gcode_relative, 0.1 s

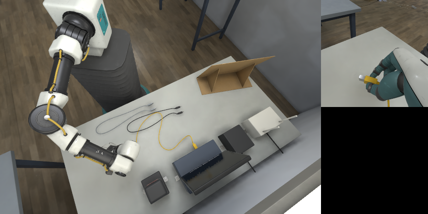R 151 -617 879, -22 -41 -88, -91 42 3, 2, tips 16 34 124, 16 57 125, 6 45 63, -10 43 56, -22 42 51. Base. Camera 421 -626 1682, -3 39 -92, 99 11 1

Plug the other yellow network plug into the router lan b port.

G91 G1 X0.0 Y0.0 Z0.0 A0.0 B0.0 C0.0 S0.0
M100 (thumb) 1.2 -0.3 0.2
